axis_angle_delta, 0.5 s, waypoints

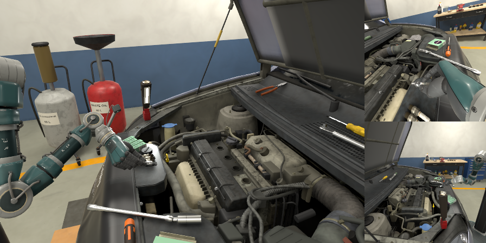R 283 -442 941, 51 -53 -68, -72 -70 0, 0, tips 16 37 125, 16 57 125, 6 44 66, -10 42 59, -21 41 53. Camera -242 -938 1404, 78 48 -41, 51 -86 -4

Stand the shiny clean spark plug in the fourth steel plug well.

position: 4.7 -5.7 1.5; rotation: -0.21 0.65 0.73 28.7; thumb: 0.2 0.6 -0.2; index: 0.1 -0.5 -0.2; middle: 0.0 0.0 0.0; ring: 0.0 -0.1 0.1; little: 0.0 0.0 0.1
